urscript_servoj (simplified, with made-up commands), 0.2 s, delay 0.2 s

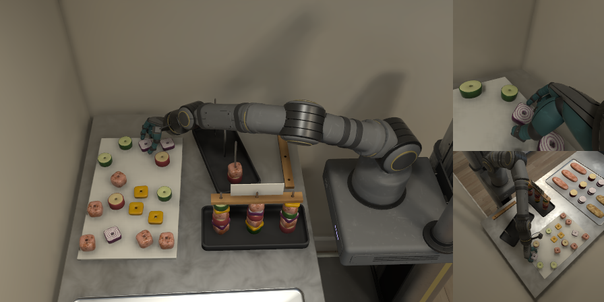R joints -15 58 -46 79 64 16 21, 667 -175 24, 45 21 -87, 41 -91 -1, 30, tips 13 10 104, 13 69 105, 5 36 62. Torso joints 532. Base. Camera 486 774 1055, -3 -66 -75, -100 3 1
servoj([-0.2632, 1.0210, -0.8076, 1.3850, 1.1094, 0.2831, 0.3642])
rq_move(159)
set_thumb([0.013, 0.010, 0.104])
set_index([0.013, 0.069, 0.105])
set_middle([0.005, 0.036, 0.062])
set_torso([0.532])
set_base([0.000, 0.000, 0.0000])

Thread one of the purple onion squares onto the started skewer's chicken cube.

servoj([-0.2594, 1.0233, -0.8041, 1.3826, 1.1108, 0.2816, 0.3620])
rq_move(197)
set_thumb([0.013, 0.018, 0.104])
set_index([0.013, 0.060, 0.105])
set_base([0.000, 0.000, 0.0002])
